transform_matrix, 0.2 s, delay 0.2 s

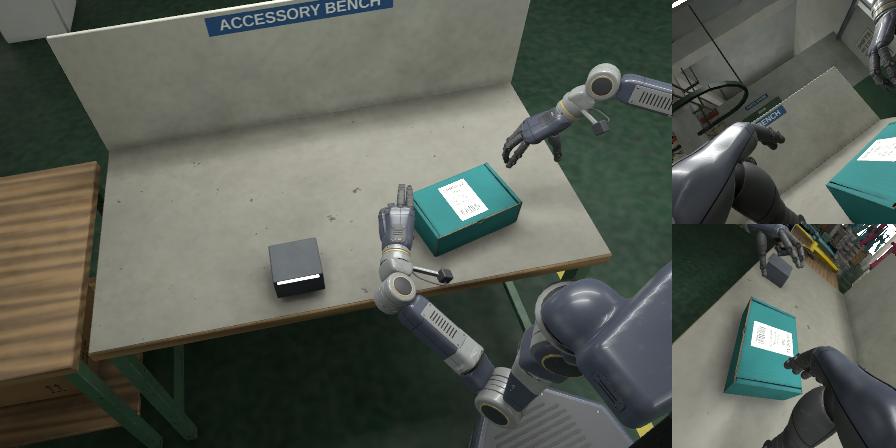R 544 -118 173, -3 -1 -100, 38 92 -2, 96, tips 15 -12 123, 21 105 125, 4 106 125, -12 106 121, -28 102 103. L 545 235 166, 68 -40 -61, -53 31 -79, 96, tips 15 12 123, 24 -106 124, 7 -106 126, -10 -40 66, -22 -40 59. Base. Camera -132 650 1172, 57 -21 -79, -42 -91 -6
right matrix: -0.924 0.381 -0.028 0.544 0.381 0.924 -0.013 -0.118 0.021 -0.023 -1.000 0.173; gripper: 0.096; thumb: 0.015 -0.012 0.123; index: 0.021 0.105 0.125; middle: 0.004 0.106 0.125; ring: -0.012 0.106 0.121; little: -0.028 0.102 0.103
left matrix: -0.506 -0.530 0.681 0.545 -0.863 0.308 -0.401 0.235 0.003 -0.790 -0.613 0.166; gripper: 0.096; thumb: 0.015 0.012 0.123; index: 0.024 -0.106 0.124; middle: 0.007 -0.106 0.126; ring: -0.010 -0.040 0.066; little: -0.022 -0.040 0.059
base: 0.000 0.000 0.000

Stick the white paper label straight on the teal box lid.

right matrix: -0.907 0.421 -0.002 0.546 0.421 0.907 0.001 -0.154 0.002 0.000 -1.000 0.183; index: 0.021 0.106 0.124; little: -0.028 0.104 0.102
left matrix: -0.505 -0.531 0.680 0.545 -0.863 0.307 -0.401 0.234 0.004 -0.790 -0.613 0.166; thumb: 0.015 0.012 0.122; ring: -0.010 -0.040 0.065
